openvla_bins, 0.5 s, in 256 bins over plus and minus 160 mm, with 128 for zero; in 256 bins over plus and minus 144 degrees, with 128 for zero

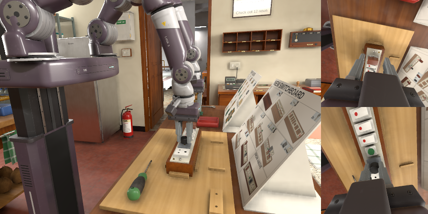R 81 105 694, 6 94 34, 94 6 -34, 23. L 134 5 868, 4 97 24, 96 3 -27, 51. Base. Camera 363, -3 -97 -24

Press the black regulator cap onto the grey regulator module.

128 130 130 123 128 130 1 128 128 128 128 128 128 137 128 128 128
